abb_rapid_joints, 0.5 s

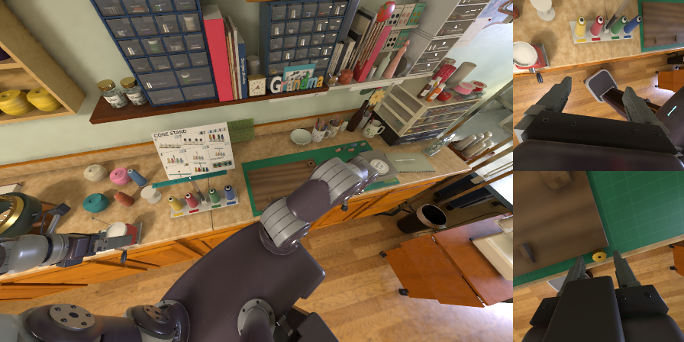R joints 96 60 48 46 38 25 -97, 69 -648 46, 25 -14 -96, -56 -83 -2, 53. L joints 25 15 0 130 37 45 83, 359 222 385, 13 -41 -90, -69 -69 22, 94. Torso joints 982. Base. Head -38 56. Camera -4 -46 931, 44 -34 -83, -62 -79 0
T_ROB_R: MoveAbsJ [96.1,60.2,47.8,45.6,38.3,24.7,-96.9], vmax, fine, tool0;
T_ROB_R: g_MoveTo 53.1;
T_ROB_L: MoveAbsJ [25.1,14.8,0.2,130.0,37.2,45.3,83.1], vmax, fine, tool0;
T_ROB_L: g_MoveTo 94.0;
Set_torso [982.4];
Set_base [0.0,0.0,0.0];
Set_head [-38.2,56.0];

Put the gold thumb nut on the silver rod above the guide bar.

T_ROB_R: MoveAbsJ [96.3,65.9,47.0,39.7,39.4,26.6,-104.0], vmax, fine, tool0;
T_ROB_R: g_MoveTo 2.1;
T_ROB_L: MoveAbsJ [25.0,14.7,0.2,130.0,37.2,45.3,83.2], vmax, fine, tool0;
Set_base [0.0,0.1,0.0];
